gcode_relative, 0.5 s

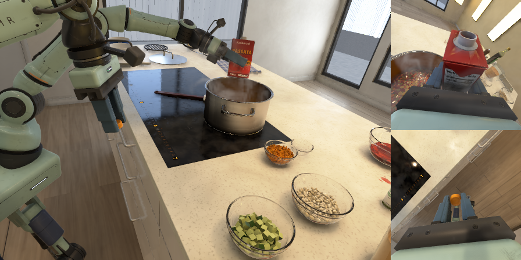R 377 57 219, 18 10 -98, 21 -97 -6, 26. L 530 562 242, 93 7 -35, 21 -90 38, 51. Camera 668 -309 479, -26 82 -51, 93 35 8

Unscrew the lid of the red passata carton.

T1 G91 G1 X0.0 Y0.0 Z0.0 A0.0 B0.0 C0.0 S0.2
T2 G91 G1 X3.2 Y-15.6 Z-9.5 A-15.3 B-3.5 C0.5 S45.1
